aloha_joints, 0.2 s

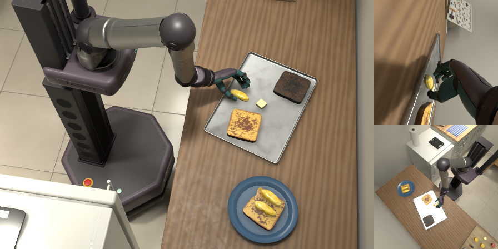R joints 10 60 17 123 -20 -58 -76, 534 105 853, 74 -21 -64, 33 94 8, 45, tips 15 17 125, 21 77 126, 4 76 126, -13 77 122, -28 79 109. Torso joints 737. Base. Camera 629 -867 2355, -14 46 -88, 96 27 -2
[0.180, 1.052, 0.300, 2.143, -0.350, -1.016, -1.333, 0.47, 0.015, 0.017, 0.125, 0.021, 0.077, 0.126, 0.004, 0.076, 0.126, -0.013, 0.077, 0.122, -0.028, 0.079, 0.109, 0.737, 0.000, 0.000, 0.000]

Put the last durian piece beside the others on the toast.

[0.189, 1.102, 0.296, 2.108, -0.374, -1.027, -1.336, 0.30, 0.015, 0.027, 0.125, 0.021, 0.066, 0.126, 0.004, 0.066, 0.126, -0.013, 0.068, 0.122, -0.027, 0.071, 0.109, 0.737, 0.000, 0.000, 0.000]
